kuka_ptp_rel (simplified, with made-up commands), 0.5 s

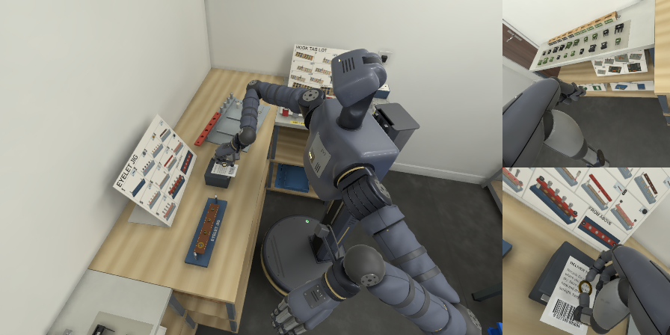R joints 65 57 -84 133 33 -95 99, 442 -221 103, -1 0 -100, 91 -40 -1, 9, tips 17 29 107, 18 63 108, 6 43 69, -10 41 61, -22 40 56. L joints 127 111 -90 136 -98 95 -144, 328 442 316, 0 0 -100, -97 -26 0, 96, tips 15 12 123, 21 -106 124, 4 -106 125, -13 -107 122, -28 -104 102. Torso joints 697. Base. Camera 475 560 990, -13 -64 -76, -98 17 2

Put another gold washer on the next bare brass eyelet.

R: PTP_REL {A1 3.27, A2 -21.44, A3 -1.07, A4 -13.65, A5 0.92, A6 -2.99, A7 -1.66}
R: GRIP(6.2)
L: PTP_REL {A1 -0.03, A2 0.03, A3 -0.04, A4 0.02, A5 -0.04, A6 -0.05, A7 0.00}
